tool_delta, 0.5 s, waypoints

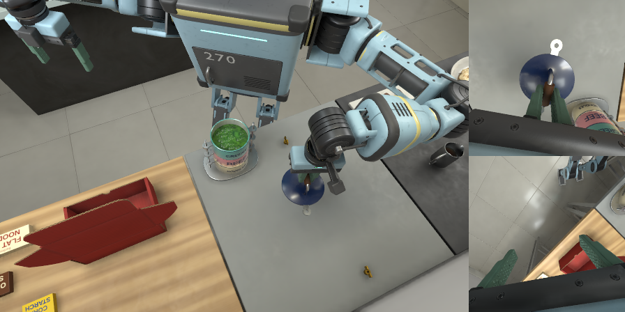R -414 477 525, 0 100 0, 97 0 -24, 110. L 180 645 290, 0 100 0, -100 0 -2, 15. Base. Camera 817, -1 88 48, 100 1 0

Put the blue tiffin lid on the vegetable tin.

R500500500500500500500 L425604442499500573485 B500500500
